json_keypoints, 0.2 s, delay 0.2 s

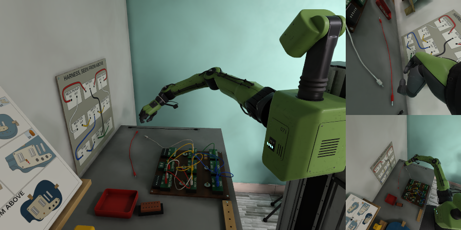R 473 -655 896, 43 -26 -86, 74 65 17, 9, tips 17 30 106, 18 65 107, 6 44 74, -10 40 66. Base. Camera 546 500 1412, -19 -91 -38, -98 21 -2
{"arm": {"points": [421.3, -623.6, 1000.0, 462.0, -664.6, 893.8, 483.8, -645.4, 898.9], "thumb": [17.5, 29.7, 106.4], "index": [17.6, 64.7, 107.4], "middle": [6.4, 43.7, 73.9], "ring": [-9.9, 40.0, 66.3]}, "base": [0.0, 0.0, 0.000]}

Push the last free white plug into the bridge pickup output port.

{"arm": {"points": [420.4, -621.7, 991.8, 462.3, -665.4, 887.2, 484.2, -646.3, 892.1], "thumb": [17.4, 29.6, 106.4], "index": [17.8, 65.1, 107.4], "middle": [6.3, 43.4, 73.6], "ring": [-9.9, 40.0, 65.5]}}
